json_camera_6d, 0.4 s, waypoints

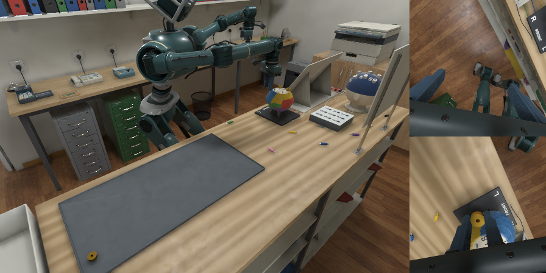R 321 -250 1181, 1 83 56, -38 -51 77, 22. L 257 -525 1419, 2 83 56, -13 56 -82, 110. Base. Camera 642, -2 -83 -56
{"right": {"position": [0.321, -0.250, 1.181], "rotation": [-0.926, 0.218, -0.307, -0.376, -0.513, 0.771], "gripper": 0.022}, "left": {"position": [0.257, -0.525, 1.419], "rotation": [0.992, 0.055, -0.118, -0.128, 0.555, -0.822], "gripper": 0.110}, "base": [0.000, 0.000, 0.000]}

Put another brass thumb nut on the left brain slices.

{"right": {"position": [0.321, -0.251, 1.181], "rotation": [-0.926, 0.217, -0.308, -0.376, -0.513, 0.772], "gripper": 0.000}, "left": {"position": [0.257, -0.525, 1.419], "rotation": [0.992, 0.056, -0.118, -0.129, 0.554, -0.823], "gripper": 0.110}, "base": [0.036, 0.053, -0.002]}
